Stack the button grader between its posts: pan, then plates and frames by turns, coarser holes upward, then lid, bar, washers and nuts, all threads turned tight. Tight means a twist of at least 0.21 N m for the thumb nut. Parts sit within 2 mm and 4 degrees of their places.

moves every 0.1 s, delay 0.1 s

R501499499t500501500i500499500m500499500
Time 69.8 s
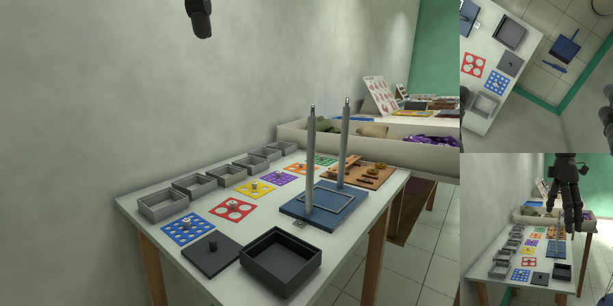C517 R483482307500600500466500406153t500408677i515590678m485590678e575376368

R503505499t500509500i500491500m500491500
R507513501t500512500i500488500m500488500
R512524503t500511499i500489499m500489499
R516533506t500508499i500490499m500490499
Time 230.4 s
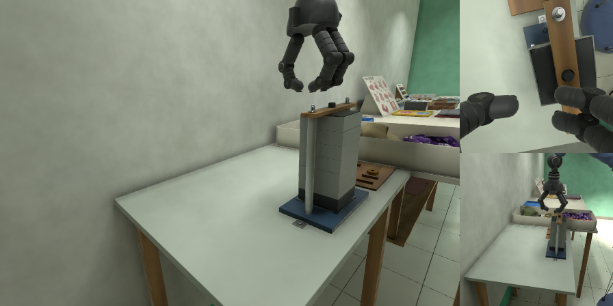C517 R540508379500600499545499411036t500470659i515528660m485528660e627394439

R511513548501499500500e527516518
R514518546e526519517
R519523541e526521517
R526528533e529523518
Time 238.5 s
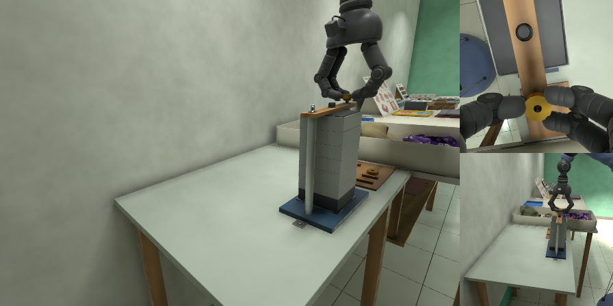C517 R565514382500600500452500587017t500478659i515517659m485518660e646398448

R500499499500540500500
R500499499500547500500e501506503
R501499499500548500500i500496499
R501499499500548500500t500506498e502506503
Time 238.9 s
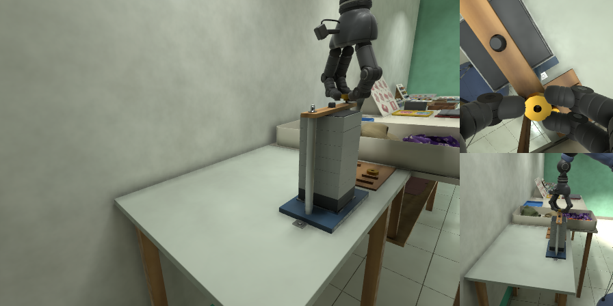C517 R565514382500600500497500600017t500478659i515517659m485517659e646399448

R501500499500548500500
R501499499500548500500e502506503
R501499499500548500500
R502500499500548500500e503505503
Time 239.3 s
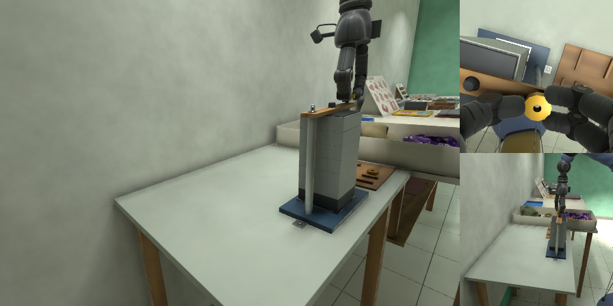C517 R565514383500600500565500576017t500478659i515517659m485517659e646400449

R502500500500547500500
R502499499500547500500
R502499499500547500500e501505502
R502500499500546500500
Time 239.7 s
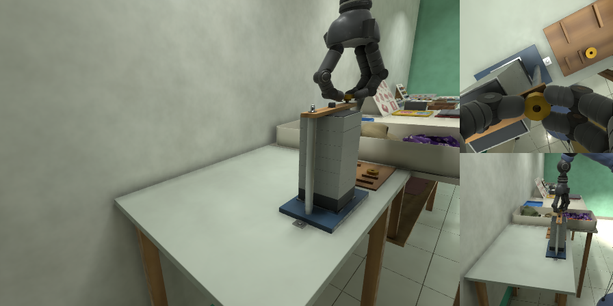C517 R565514383500600500599500513017t500477659i515517659m485517659e646402450

R503500499500546500500e501505502
R503500499500546500500
R503500498500545500500e502506503
R503500498499546500500
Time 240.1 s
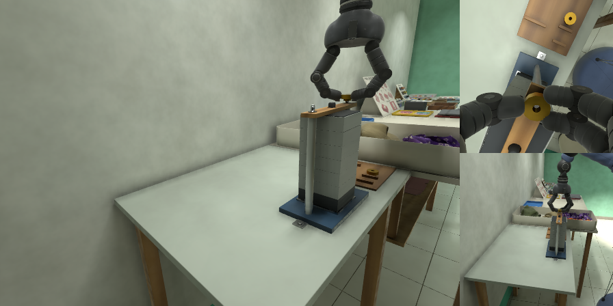C517 R565514383500600500584501445017t500477659i515516659m485517659e646403450

R503499498499546500500e503505502
R503499498500546499500
R503500498500545499500
R502500497500545500500e502506503
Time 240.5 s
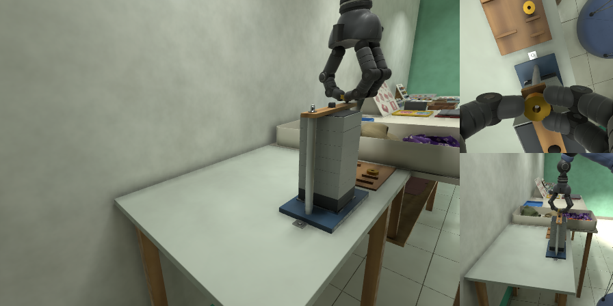C517 R565514383500600500528500404017t500477659i515516659m485517659e645404450

R503499497500546500500
R502499497500545500500e502505503
R502500497500545500500
R502500497500546500500e502505503
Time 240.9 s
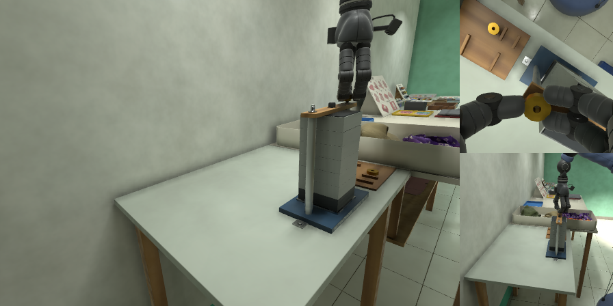C517 R565515383500600500460500408017t500478659i515516659m485517659e645405451

R502500497500546500500
R501499497500546500500e502502501
R501500497500545500500e503490497
R501499497500545501500e503491496
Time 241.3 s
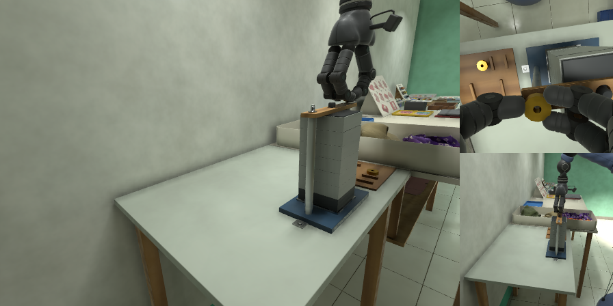C517 R565515383501600500410500456017t500478659i515517660m485518659e645406451

R501499497500546500500
R501500497500547500500e501504502
R500500498500538500500
R500499498500519500500
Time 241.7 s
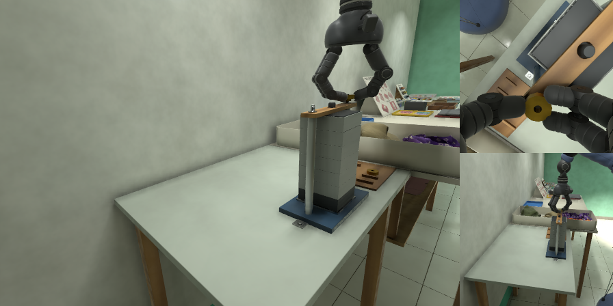C517 R565515382500600499403500526017t500478659i515517660m485518659e645404450

hold
R501500498501500500500
hold
hold
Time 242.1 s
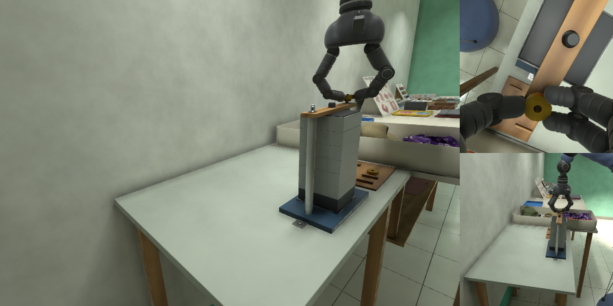C517 R565515382500600500409500542017t500478659i515517660m485518659e645404450

R501499498500497500500t500503498i500498499m500497499
R501498498500493500500t500501500i500499500m500499500
R501498498500487500500t500499500i500501500m500501500
R501498499500480501500t500497500i500502500m500502500e503500499
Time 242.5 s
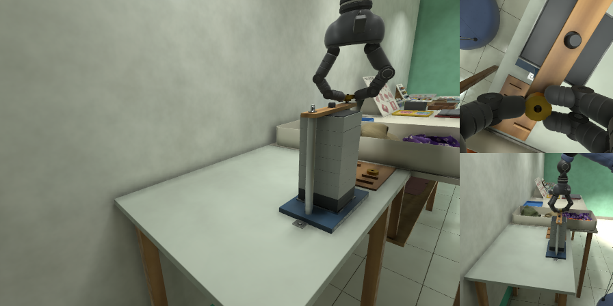C517 R565515382500600500407501538018t500478659i515518660m485518660e645404450

R500498499500469501500t500496500i500504500m500504500
R501497498501459500500t500493501i500508500m500508500
R501498498501454500500t500493500i500509500m500510500e501498500
R500499499500454500500t500496499m500507500
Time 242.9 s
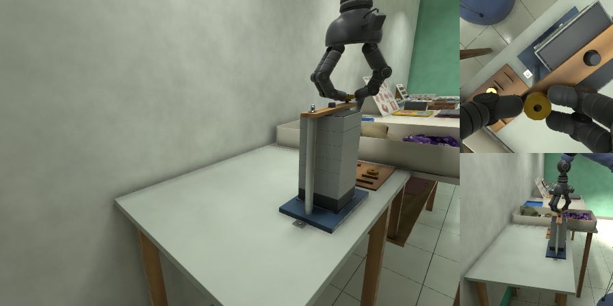C517 R565514383500600500400500493027t500473659i515522660m485523660e646403450

R500499499500455500500t500499499i500503500m500503500e502499500
R501499499500455500500
R501498498500454500500m500499500e502498500
R501498498500454500500
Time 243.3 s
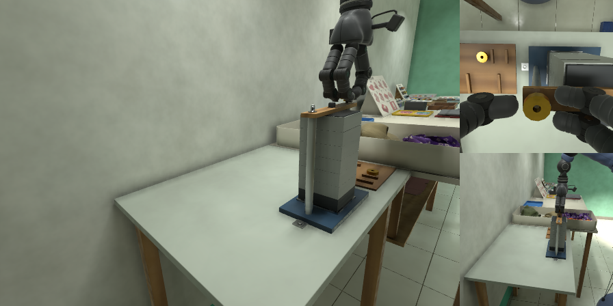C517 R565514383500600500435500424037t500470659i515528660m485529660e646401449

R500498498501454501500e502499500
R500499499501454501500
R501498499500454500500e503499500
R501499499500454500500
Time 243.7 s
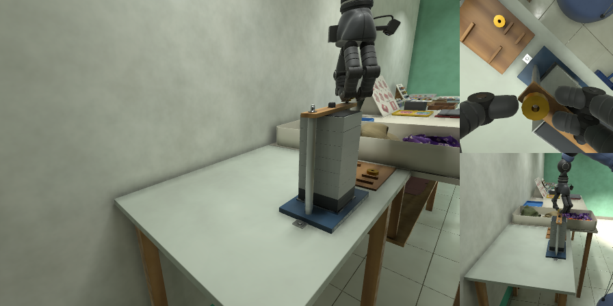C517 R565514382500600500492500400037t500470659i515528660m485528660e646400449

R500499498500455500500e501499500
R500499498500454500500
R501498498501454500500e502498500
R501498499501454500500
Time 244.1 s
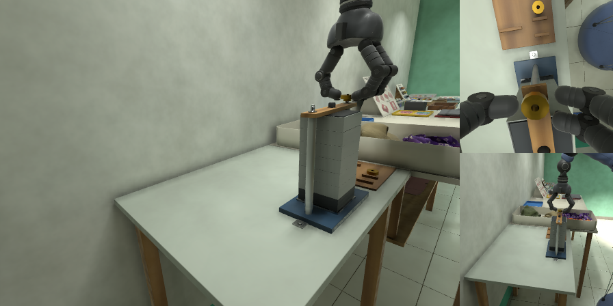C517 R565514382500600499559499419037t500470659i515528660m485528660e646399448

R501498499500455500500e503498500
R501499499500454500500
R500498498500454501500e502499500
R500499498500454501500
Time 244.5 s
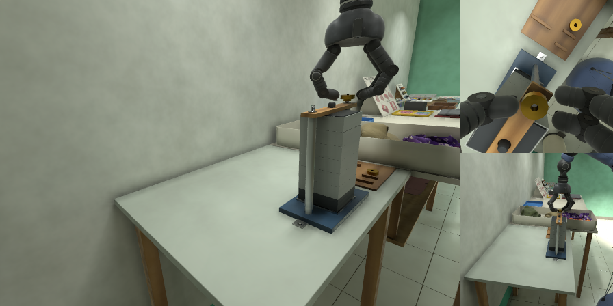C517 R565514383500600500597500476037t500470659i515528660m485528660e646397447

R501499498500455500500e502499500
R501499499500455500500
R500498499501454501500e503498500
R500498499501454501500
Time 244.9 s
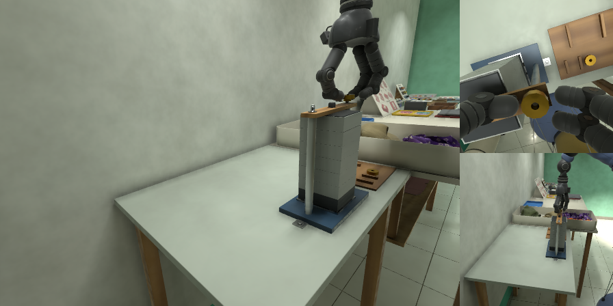C517 R565514382500600500589500545037t500470659i515528660m485528660e646396447

R501498498500454500500e501498499
R501499498500455500500
R501499499500455500500
R501500499500454500500e502499500
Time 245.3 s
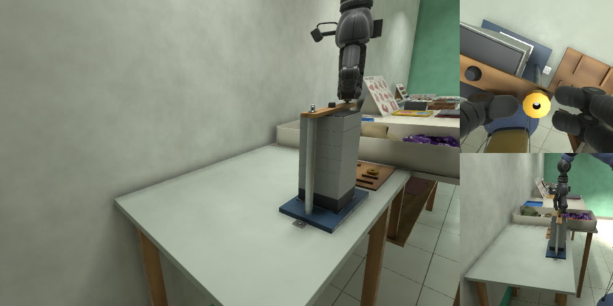C517 R565514382500600500539500592037t500470659i515528660m485528660e647394446

R500500499500454500500
R500499498500454500500e501498499
R501499498500454501500
R501499499500455501500e502499500
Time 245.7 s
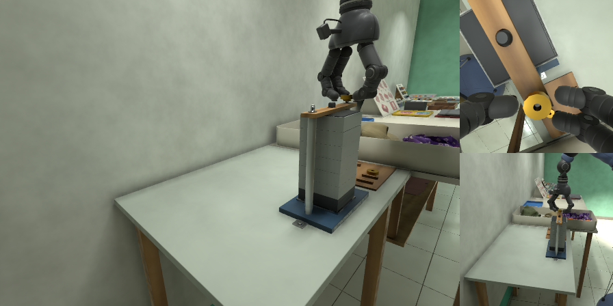C517 R565515383500600500470501595037t500470659i515528660m485528660e646393445

R501499499501471500500
R500499498501489500500
R500499498500498500500
hold
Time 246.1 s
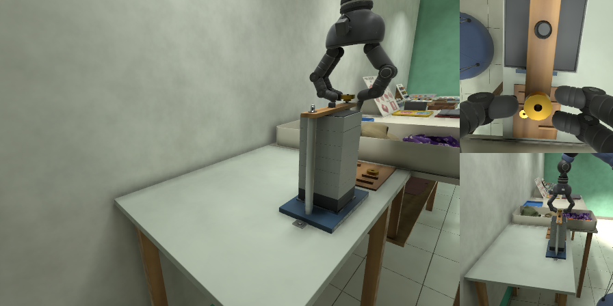C517 R565515383500600500431500573037t500470659i515528660m485528660e646391444

Rt500503500i500497500m500498500
R501499498500503500500t500511500i500489500m500489500
R500499498500505500500t500501500i500499500m500499500
R500499498500506500500t500499500i500499500m500499500
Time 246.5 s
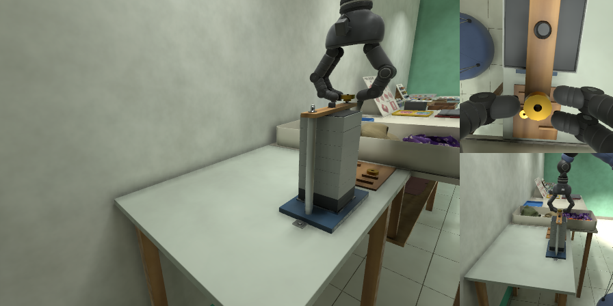C517 R565515383500600500433500574030t500473659i515525660m485526660e646391445

R501498499500507500500i500495500m500495500
R501498499500507500500i500495500m500495500
R501498499500507500500i500495500m500495500
R500499498500513500500t500502499i500500499m500500499
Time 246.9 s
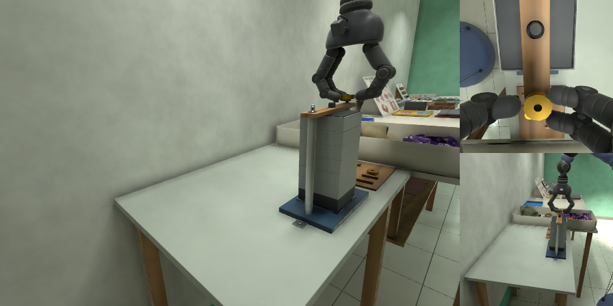C517 R565515383500600500440500580026t500472659i515520660m485520660e646392445

R500499498501521500500t500505499i500498499m500499499e501503502
R501499499501532500500t500507498i500497498m500497498
R501498499500541500500t500506498i500496498e503505503
R501499499500545500500t500505498i500495498m500495499
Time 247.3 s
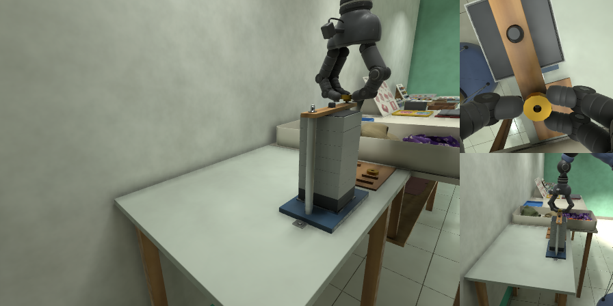C517 R565515383500600500469500595020t500476658i515519660m485519659e646393445

R501499499500547500500t500505498e502506504
R501498498500547500500i500495498
R502498498500547500500t500506498e502506504
R502499499500547500500i500495498m500496499
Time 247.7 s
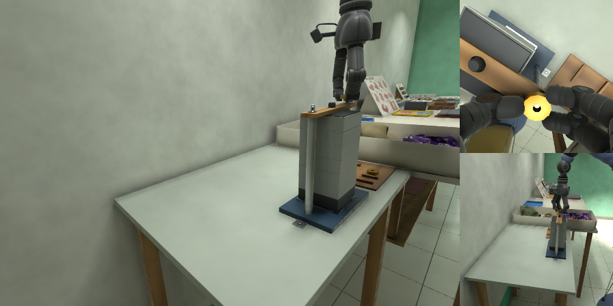C517 R565515383500600500538500592018t500477658i515518660m485517659e646394446

R502499499500547500500e502506503
R502499498500547500500
R502498498500547500500e502506503
R502499499500547500500
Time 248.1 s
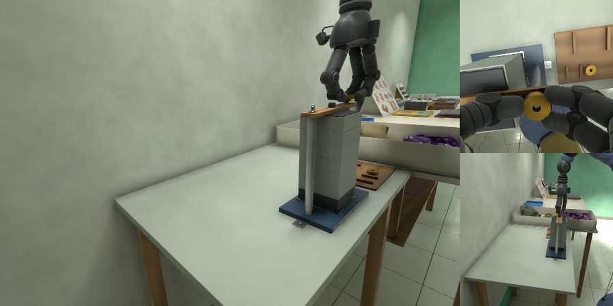C517 R565515383500600500590500544018t500477658i515518660m485517659e646396447

R502499498500546500500e501505503
R502499498500547500500
R502499498500547500500e501506503
R502499498500547500500
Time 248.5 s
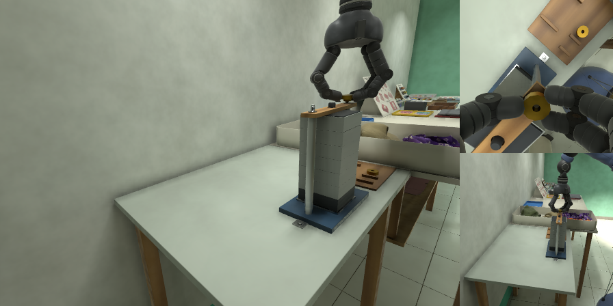C517 R565515383500600500596500473018t500477658i515517660m485516660e646398448

R502499498500547500500e501505502
R502499498500547500500
R502499498500546500500e502506503
R502499498500547500500
